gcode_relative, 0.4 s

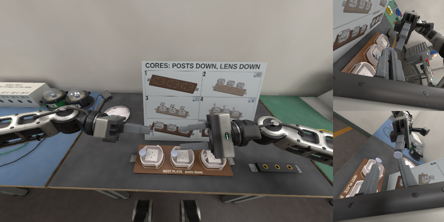R 284 -48 941, 0 98 -17, 71 12 69, 38. L 313 61 937, -1 -97 -22, -72 -15 68, 5. Base. Head 0 46. Camera 120 0 1216, 70 0 -72, 0 -100 0

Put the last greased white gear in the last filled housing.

T1 G91 G1 X0.6 Y12.1 Z6.1 A8.3 B-0.4 C-0.3 S38.3
T2 G91 G1 X-24.6 Y-41.4 Z9.4 A-11.0 B0.6 C0.2 S0.0
